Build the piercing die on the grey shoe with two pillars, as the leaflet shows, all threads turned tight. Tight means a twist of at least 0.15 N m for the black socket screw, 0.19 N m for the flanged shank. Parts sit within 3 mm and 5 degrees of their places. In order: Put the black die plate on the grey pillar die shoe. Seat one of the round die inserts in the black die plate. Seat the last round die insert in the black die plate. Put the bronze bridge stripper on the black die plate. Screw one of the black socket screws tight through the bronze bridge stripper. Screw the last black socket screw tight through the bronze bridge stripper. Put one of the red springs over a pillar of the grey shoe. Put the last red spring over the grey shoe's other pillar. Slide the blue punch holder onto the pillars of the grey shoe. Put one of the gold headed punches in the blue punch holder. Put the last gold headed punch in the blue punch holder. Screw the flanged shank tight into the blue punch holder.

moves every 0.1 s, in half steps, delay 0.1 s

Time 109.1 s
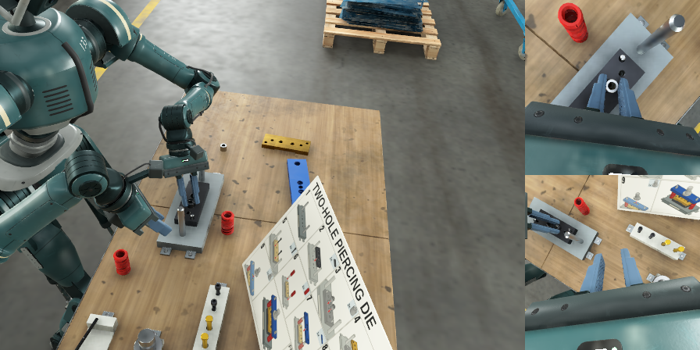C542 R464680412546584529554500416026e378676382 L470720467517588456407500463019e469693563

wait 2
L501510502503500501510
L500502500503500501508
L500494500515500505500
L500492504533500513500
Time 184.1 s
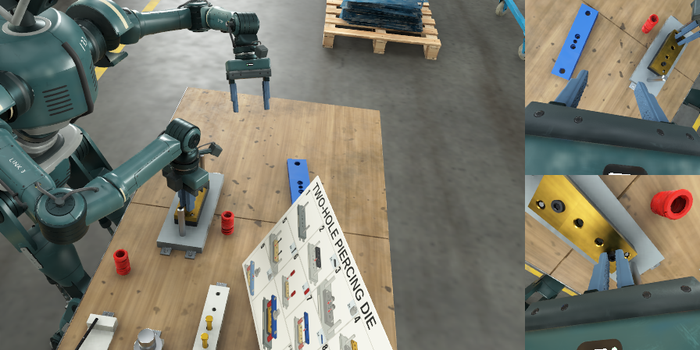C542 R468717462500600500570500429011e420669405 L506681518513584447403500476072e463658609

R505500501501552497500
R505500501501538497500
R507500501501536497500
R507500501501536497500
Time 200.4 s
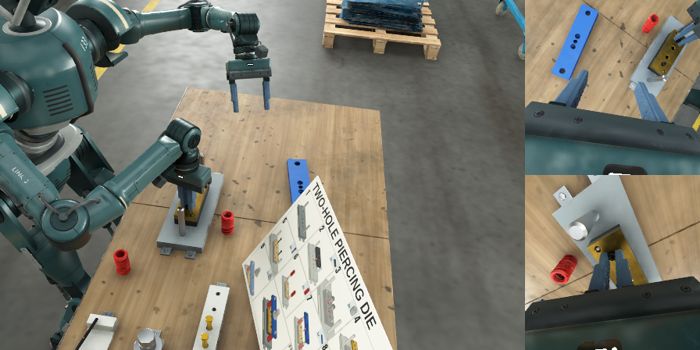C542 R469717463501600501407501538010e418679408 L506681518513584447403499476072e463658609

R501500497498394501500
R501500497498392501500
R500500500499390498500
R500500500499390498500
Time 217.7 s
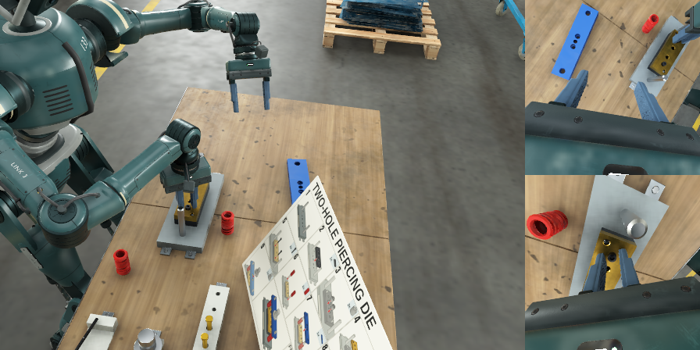C542 R468717462501600500412500452020e419673406 L506681518513584447403499476072e463658609

hold
hold
R500500500500500500479
hold
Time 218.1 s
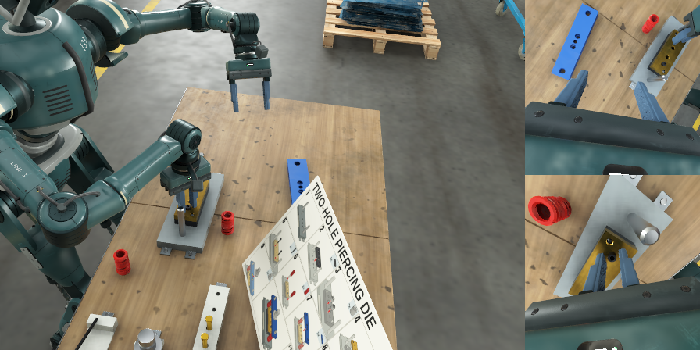C542 R468717462500600500420500440020e419672406 L506681518513584447403499476072e463658609

hold
hold
R499500498500504500500
R499500498500518500500
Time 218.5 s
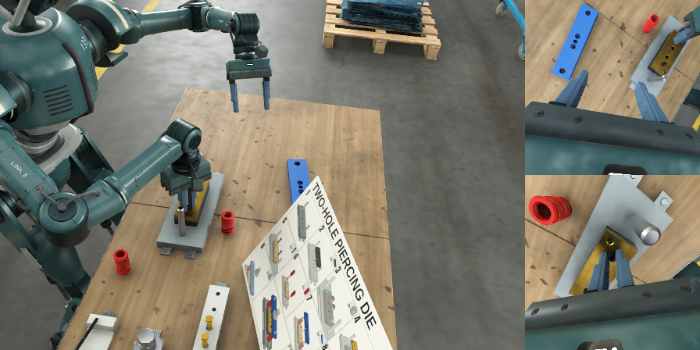C542 R469717462500600500420500440012e419672406 L506681518513584447403499476072e463658609

R499500498500534500500
R499500498500542500500
R498500501500542500500
R498500501500540500500
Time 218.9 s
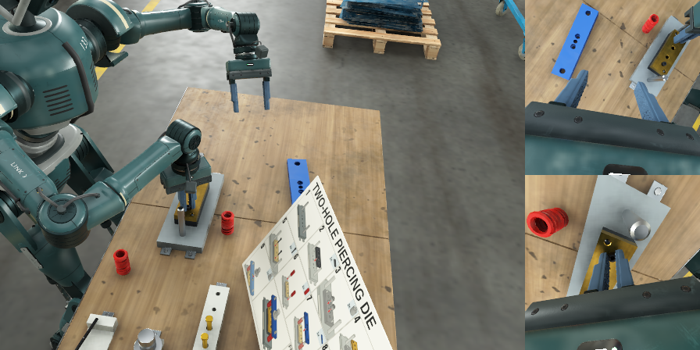C542 R469717462500600501409501458011e419673406 L506681518513584447403499476072e463659609

R498500501500540500500
R499500498500544500500
R499500498498544501500
R499500498498544501500
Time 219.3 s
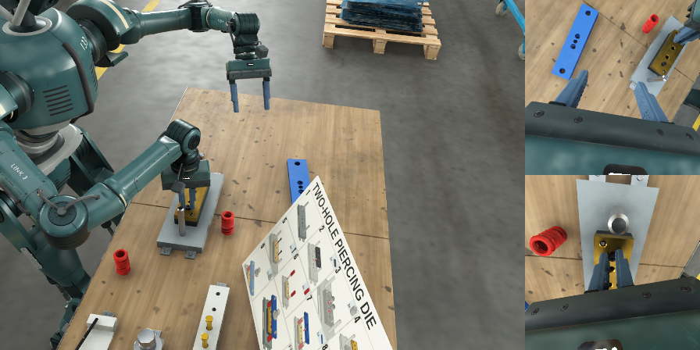C542 R469717462501600501401501488011e419675406 L506681518513584447403499476072e463658609

R498500501500542500500
R498500501500526500500
hold
hold
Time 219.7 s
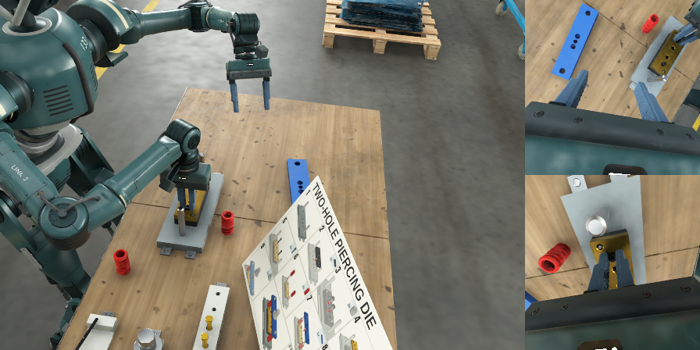C542 R469717462501600500401501515012e419676407 L506681518513584447403499476072e463658609

R499500498501500502510
R499500498501500502509
R500500500
hold
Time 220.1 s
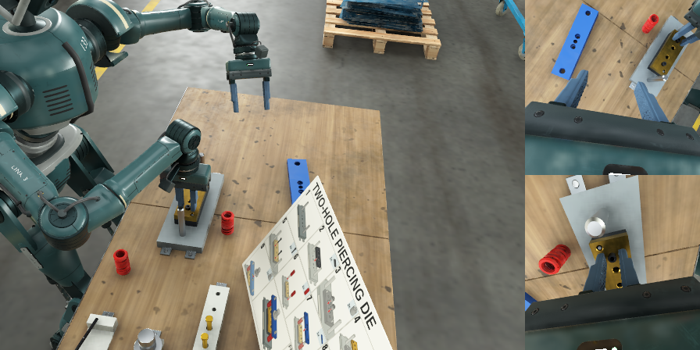C542 R468717462500600500401500515021e419676407 L506681518513584447403499476072e463658609

hold
hold
R500498500500492500500
R500498500500458500500
R500500500500420500500
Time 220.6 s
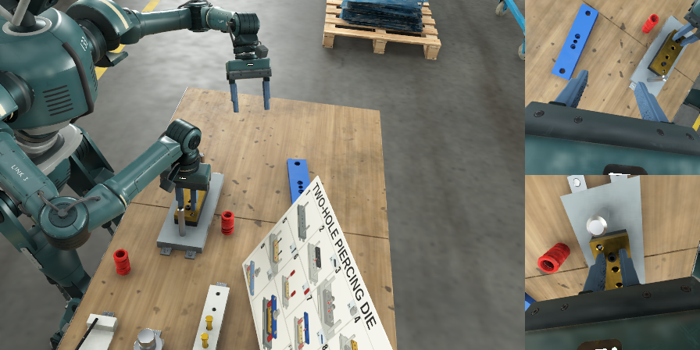C542 R468717462500600500400500509021e419676407 L506681518513584447403499476072e463658609

R500502500500402500500
R500500500500400500500
R500500500502398499500
R500500500500400500500
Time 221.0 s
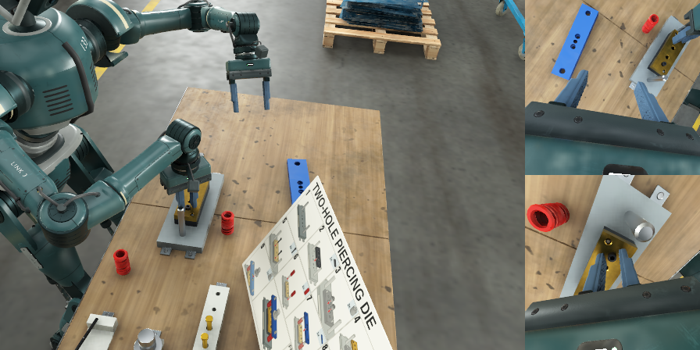C542 R468717462500600500421500439021e419673406 L506681518513584447403499476072e463658609

R500500500500400500500
R500500500500406500500
R499500498500442500500
R500500500500480500500
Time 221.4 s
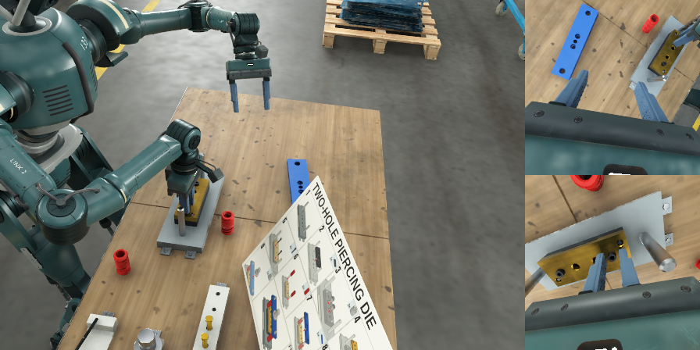C542 R468717462500600500479500402021e420669405 L506681518513584447403499476072e463658609

hold
hold
R500500500500502500479
hold
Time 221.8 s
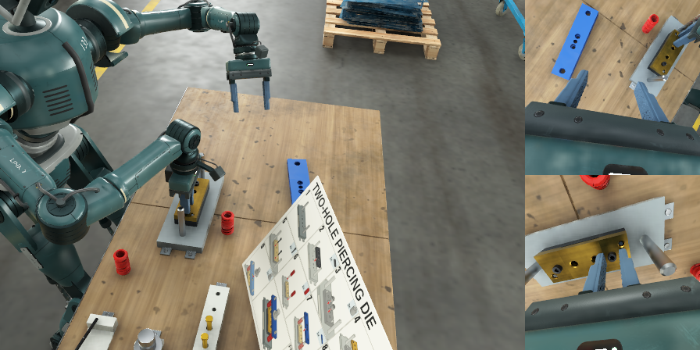C542 R468717462500600500483500402021e420669405 L506681518513584447403499476072e463658609

hold
hold
R500500500500502500500
R500500500500516500500
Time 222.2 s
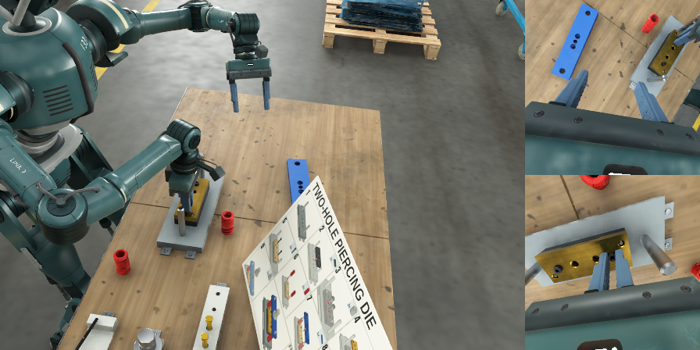C542 R468717462500600500482500402010e420669405 L506681518513584447403499476072e463658609

R500500500500534500500
R500500500500542500500
R500500500500544500500
R502500499500542500500
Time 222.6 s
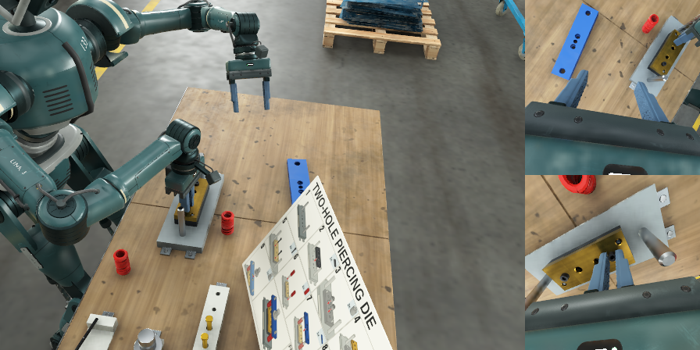C542 R468717462500600500459500409011e420670405 L506681518513584447403499476072e463658609

R501500497500542500500
R499500498500544500500
R499500498500544500500
R499500498500544500500
